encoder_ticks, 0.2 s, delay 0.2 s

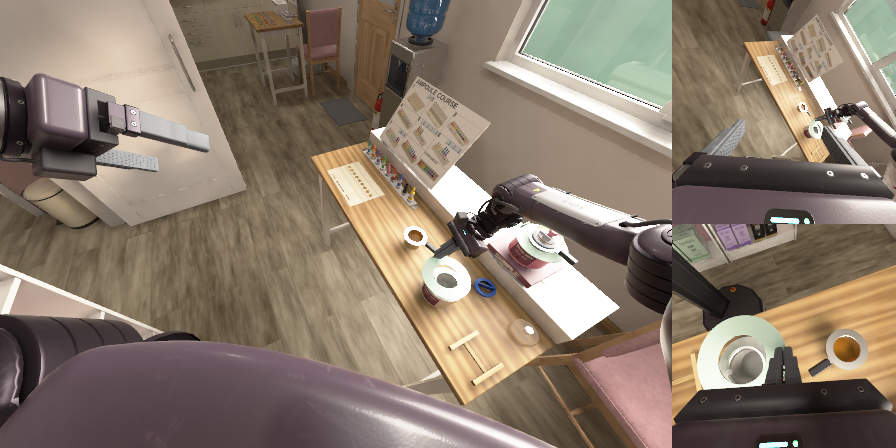R joints 83 25 -121 49 -55 47 -173, 563 -186 136, -21 46 -86, 91 42 0, 2. L joints 103 113 -36 144 -82 41 -28, 321 302 576, 66 -31 -69, 3 -90 44, 110. Torso joints 886. Base. Camera 128 22 769, 58 16 -80, 27 -96 0
2995,2335,673,2606,1417,2578,84,2,3222,3336,1634,3687,1120,2513,1727,110,886,0,0,2048

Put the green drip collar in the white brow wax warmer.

3021,2233,447,2560,1583,2735,88,0,3223,3338,1632,3688,1122,2514,1727,110,886,0,0,2048
